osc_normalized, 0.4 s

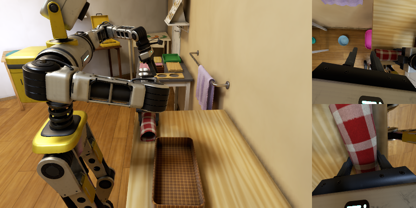R 338 59 22, 0 0 -100, -100 5 0, 66. L 387 279 199, 37 -9 -93, -24 -97 0, 40. Base. Camera 303 -754 553, 8 88 -47, 100 -9 -1

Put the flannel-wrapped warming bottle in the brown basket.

[0.002, 0.000, 0.043, 0.000, 0.000, 0.000, -0.02, 0.000, 0.000, 0.000, 0.000, 0.000, 0.000, 0.28, 0.000, 0.000, 0.000]
